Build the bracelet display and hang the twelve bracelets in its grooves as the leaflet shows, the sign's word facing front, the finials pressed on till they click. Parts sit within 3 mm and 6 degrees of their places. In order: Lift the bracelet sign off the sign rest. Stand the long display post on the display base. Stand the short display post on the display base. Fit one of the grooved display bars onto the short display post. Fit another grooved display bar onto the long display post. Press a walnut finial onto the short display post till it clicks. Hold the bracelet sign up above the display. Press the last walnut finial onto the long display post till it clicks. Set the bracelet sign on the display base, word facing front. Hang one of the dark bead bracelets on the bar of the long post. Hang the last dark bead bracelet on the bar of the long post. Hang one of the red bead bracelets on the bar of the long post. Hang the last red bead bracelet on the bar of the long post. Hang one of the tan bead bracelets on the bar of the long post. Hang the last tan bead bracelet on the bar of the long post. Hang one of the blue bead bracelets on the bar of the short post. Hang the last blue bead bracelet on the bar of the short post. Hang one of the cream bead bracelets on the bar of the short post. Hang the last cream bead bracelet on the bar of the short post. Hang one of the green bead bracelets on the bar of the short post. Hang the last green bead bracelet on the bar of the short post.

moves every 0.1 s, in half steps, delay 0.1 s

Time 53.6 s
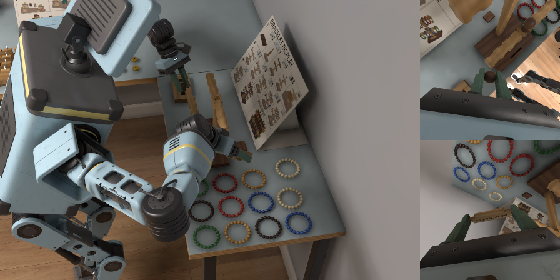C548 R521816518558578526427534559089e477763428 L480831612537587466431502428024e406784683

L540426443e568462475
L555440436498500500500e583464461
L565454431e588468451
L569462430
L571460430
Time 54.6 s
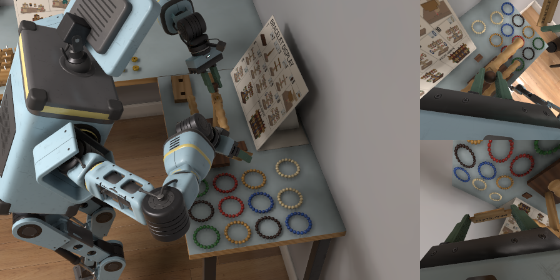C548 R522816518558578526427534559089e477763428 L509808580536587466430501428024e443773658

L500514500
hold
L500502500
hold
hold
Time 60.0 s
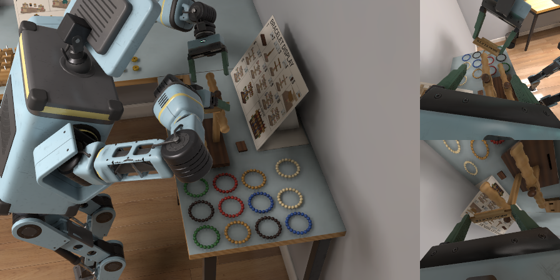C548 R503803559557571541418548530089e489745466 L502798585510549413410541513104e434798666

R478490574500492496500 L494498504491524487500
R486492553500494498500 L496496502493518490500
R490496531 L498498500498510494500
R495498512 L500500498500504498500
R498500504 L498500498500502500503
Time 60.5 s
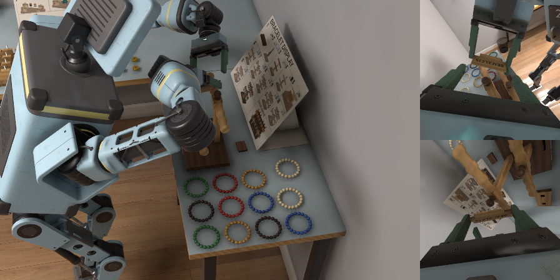C548 R499801574556570544417550525089e490743478 L501797585499543410417550525104e436801664

R500500502500500498500
hold
hold
hold
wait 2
L501506484
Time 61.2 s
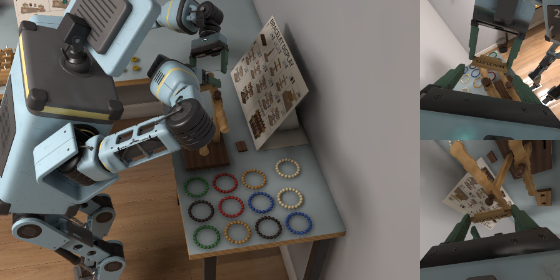C548 R499801575556570544417551525089e490743479 L501797585499543410417550525107e436801664

L500512468500502500500
L499516464
L500512472
L499506484498500500500
hold
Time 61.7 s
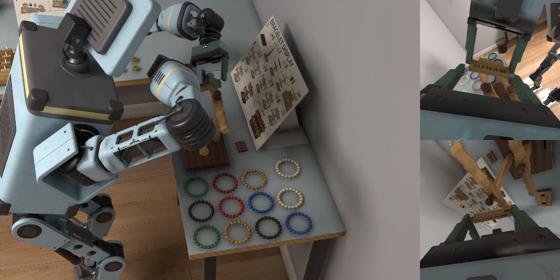C548 R499801574556570544417550525089e490743479 L501800578498543410417550526107e438803661

hold
L500498500500500500473
hold
L500500500
hold
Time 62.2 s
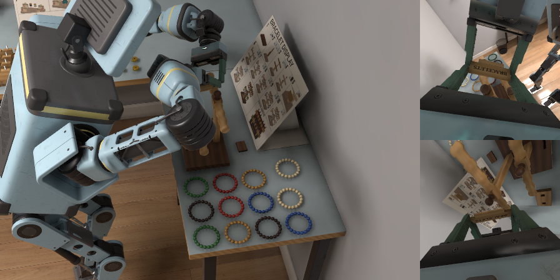C548 R499801575556570544417550525089e490743479 L501800578498543410417550526089e438803661

R500500500500500500513
hold
hold
hold
R498496498
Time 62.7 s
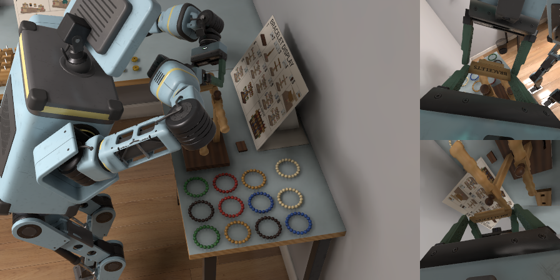C548 R499801575556570544417550525102e490743479 L501800578498543410417550526089e438803661

R487484489
R476472478500502502495
R471480458502512506500 L499498508504502496500
R471498440503522512494 L495498516510504493500
R483522437503530516500e494496472 L491508515517506489500
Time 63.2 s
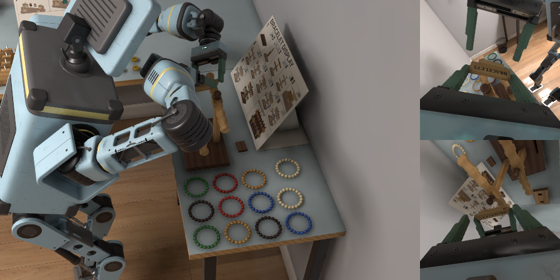C548 R493797566557572541418546533091e488740473 L500800580498545411419551528089e438802662

R496542442503534518493e501508482 L486522505525508484500
R502554448504534520500e509518485 L484530499531510482500e501472508
R504554448504534520494 L484530497531510482500
R504552448503536518500 L486528495531510480500
R502554448503536518494 L483530493531510480500
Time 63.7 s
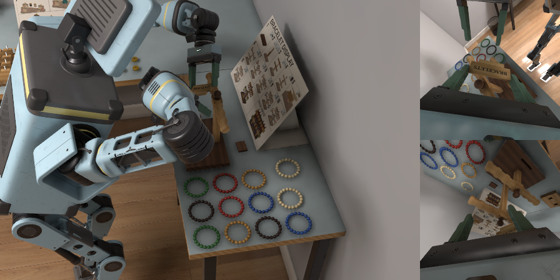C548 R493810551554580525426531560078e490744468 L496807580500567426431554549089e438796663

R502554448504534520500 L486526495531510480500
R502552448503534518493 L486528495531510482500
R502552448503534518500 L486528495531510482500
R500552450503534518494e506530471 L486528495531510482500
R500554448503534518500e503530466 L486528497529510482500
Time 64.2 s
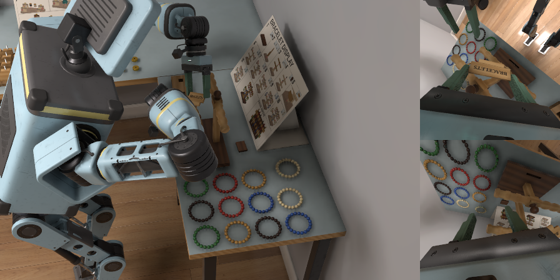C548 R493824537546588512445517582059e492753460 L492815579508585448446548569089e439790662

R500552448505534518493e499534466 L486528495529510480500
R500552450506534520500 L486526495531510480500
R500552450504534520494 L486526495531510482500
R500552450503536518500 L488528497531510482500
R500552450503536518494 L488530497531510480500
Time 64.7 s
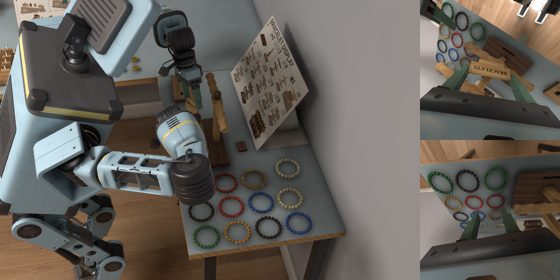C548 R493839523532595503472506596046e492763450 L489822577520594472461534586089e442786660

R500552450503534518500 L486530497531510480500
R500552448503534518493 L486530495531510482500
R500552450505534518500e478528456 L488534495529510482500
R500552452505534518494e479526458 L488538497529510482500
R498550452503534518500e477532458 L488544497529510482500e524496468
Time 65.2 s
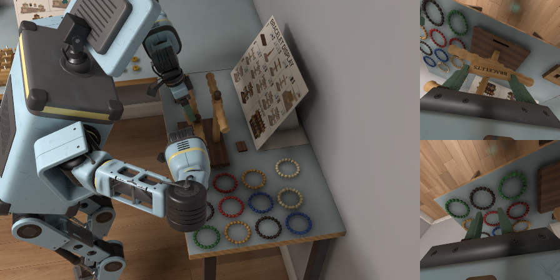C548 R493853510516599499504500600027e487773438 L485831576536593495474515596089e448784654

R498548452503534518495 L488552497529510482500
R499544456503532516500 L492562497523508484500
R497542462503528516500 L494576496515504491500
R500528474503518510500 L498576498
R501516484502510506500 L498570500
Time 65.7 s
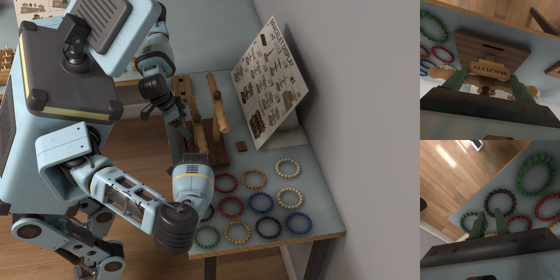C548 R493864499502600500530500595022e481780429 L484849575546588509481500598089e452790646

R499506492500506502500 L498554502
R500502498 L498534500500502500500
L500516500
hold
hold
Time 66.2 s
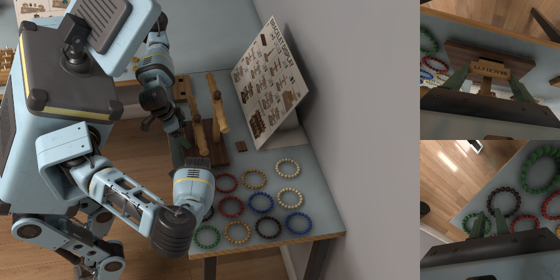C548 R493865498501600500532500595022e481781428 L483857576547588509481500598089e452795646

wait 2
L502504500
L502508498
L500514498498498500500
L500516500
L500518500500500498500
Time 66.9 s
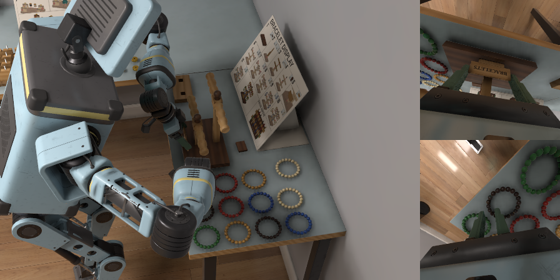C548 R493865498501600500532500595022e481781428 L483859575546588509480500598089e452797646

L502518500
hold
hold
R498518498500500502500
R498536498
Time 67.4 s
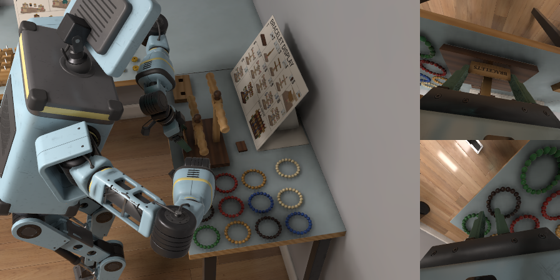C548 R493866498500600500532500595022e481781428 L483861575547588509481500598089e452798645

R498538498
R498530500502498500500
R500516500
R500506498500500500500 L502504500500500500500
hold
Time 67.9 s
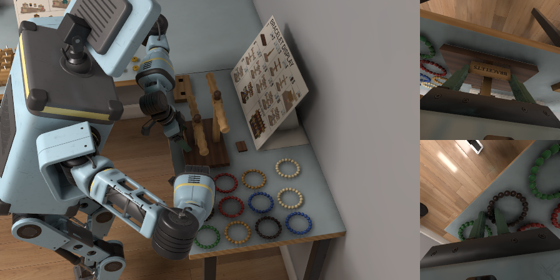C548 R492872498500600500532500595022e482784429 L483861575547588509481500598089e452798645

hold
R502500502500500502485 L502504500500500500515
hold
R502500500500500500500
hold
R498496500 L498496500
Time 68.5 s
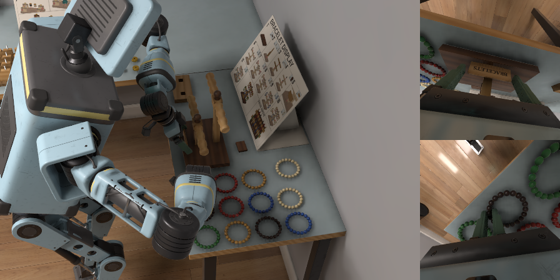C548 R492872498499600500532500595012e482784429 L484862575547588509481500598104e452798645

R498480500500500500495e498486498 L500480500
R500458504504500500500 L500460500498500500495
R500436522514502501500 L499434492494502502500
R497422540526506504500 L499414482490504503485
R496420550535506505500 L500408468482508505500
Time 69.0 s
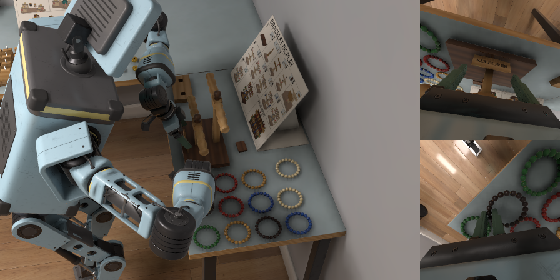C548 R492862501499600507533493594012e478780425 L484851574546588506482503598092e452791647

R496426554537506505500 L500410454474510506485
R498430556538506503500e479492482 L500412448469512508500
R498428554538506503500e478488480 L500412446469512508484
R496428554538506503500 L500412446469512508500
R498428552536506503500 L498412444467512509484
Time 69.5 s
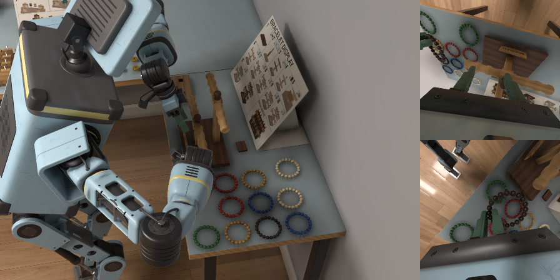C548 R491842516497591540539464585012e472778420 L483827561540589479490527596055e451784649

R498426552537506505500 L500410446467512509500
R498424552539506505500 L500414448469512508489
R498426552538506503500 L500422452472512506500
R500428550536506503500 L499434460476510506496
R500434546532506504500 L500454472482506503500
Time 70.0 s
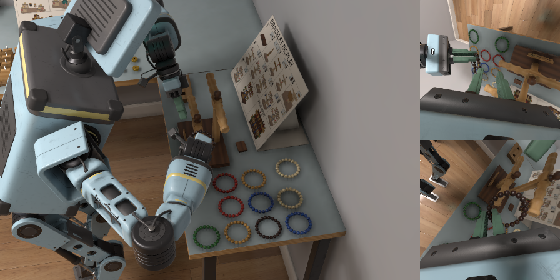C548 R491822530497572569545440566012e470778418 L483804548530582451498552586026e452781646

R499442540528504504500e500492502 L499474484490504503500e502492496
R498458528520504502500 L499488492494502500500
R499474516512502501500
R498490506506500500500
R500498502
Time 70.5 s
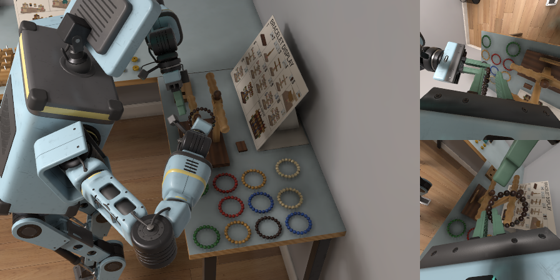C548 R490810538498558581549430551012e470777418 L483799544527579445499558582026e452781646

hold
hold
R500500500
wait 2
L513508493
L525514486502500500500
L527516486
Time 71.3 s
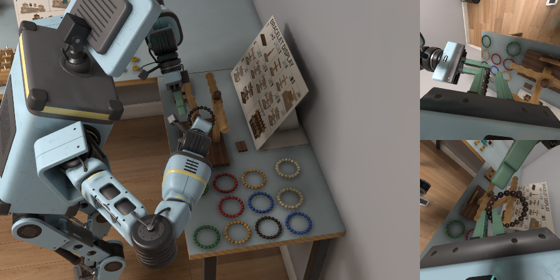C548 R490810538498558582549429551012e470777418 L485800544527579445499558582026e454781644

L523514488
L513508493
hold
hold
L500500502500500500474
hold
